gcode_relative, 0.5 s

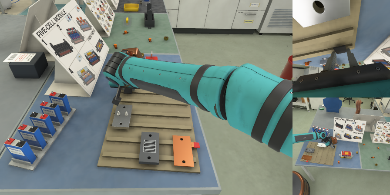R 398 -719 34, -12 -61 -79, 98 -19 0, 33. Base. Camera 424 -61 541, -12 -75 -65, -99 14 2

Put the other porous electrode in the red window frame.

G91 G1 X-11.6 Y-12.9 Z39.4 A0.0 B0.0 C0.0 S30.5
